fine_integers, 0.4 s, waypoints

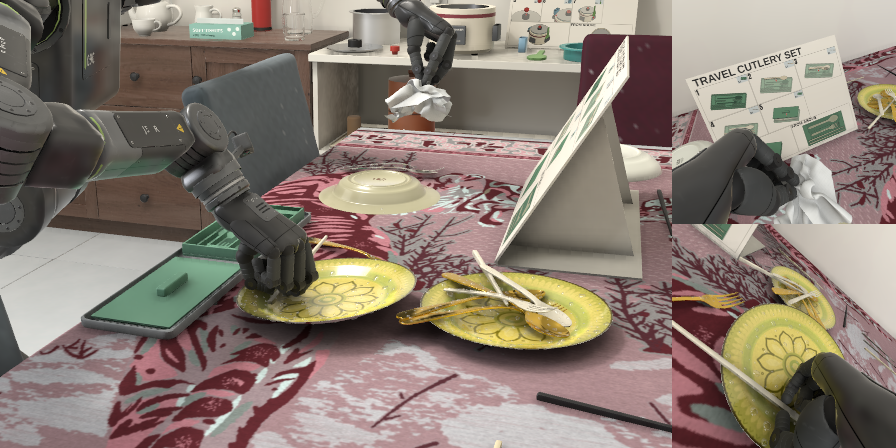R 373 -282 756, 0 0 -100, 94 -34 0, 1, tips 17 34 106, 19 57 108, 6 43 74, -10 40 66, -21 39 60. L 579 153 954, -13 -40 -91, -95 31 0, 0, tips 15 -41 125, 24 -50 126, 3 -46 125, -10 -43 56, -22 -42 51. Base. Camera 479 -1302 1197, -3 95 -32, 100 3 -1
37271,-28180,75559,-25748,-17991,14,100,1691,3418,10630,1855,5724,10826,620,4313,7372,-987,4033,6572,-2139,3889,5958,57871,15344,95395,16287,-22349,3634,0,1489,-4075,12504,2437,-5010,12568,306,-4622,12523,-1040,-4259,5613,-2191,-4203,5092,0,0,0

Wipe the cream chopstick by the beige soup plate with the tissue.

37259,-28160,75468,-25643,-18024,130,0,1791,3666,10629,1979,5133,10728,615,4319,7389,-989,4035,6580,-2115,3890,5966,57908,15308,95380,16289,-22350,3628,0,1724,-6029,11750,2118,-4121,12222,481,-3919,12100,-1011,-4216,5616,-2140,-4170,5036,5,-15,1
